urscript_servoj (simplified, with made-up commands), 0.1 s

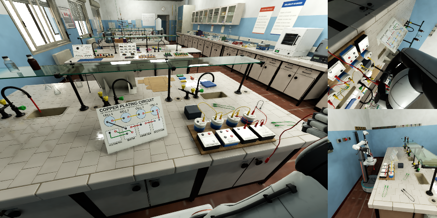R joints 93 16 80 6 139 112, 273 -503 1277, 87 -31 -39, 23 94 -24, 0, tips 25 52 155, 26 78 157, 9 64 89, -14 61 80, -31 59 72. Torso joints 516. Base. Camera 26 138 1599, 80 -15 -58, -18 -98 0
servoj([1.6270, 0.2764, 1.3989, 0.0963, 2.4309, 1.9584])
rq_move(255)
set_thumb([0.025, 0.052, 0.155])
set_index([0.026, 0.078, 0.157])
set_middle([0.009, 0.064, 0.089])
set_ring([-0.014, 0.061, 0.080])
set_little([-0.031, 0.059, 0.072])
set_torso([0.516])
set_base([0.000, 0.000, 0.0000])

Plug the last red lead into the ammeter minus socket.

servoj([1.6661, 0.2949, 1.5387, 0.2686, 2.3457, 2.0760])
set_thumb([0.026, 0.060, 0.151])
set_index([0.027, 0.071, 0.153])
set_ring([-0.014, 0.061, 0.079])
set_little([-0.031, 0.059, 0.073])
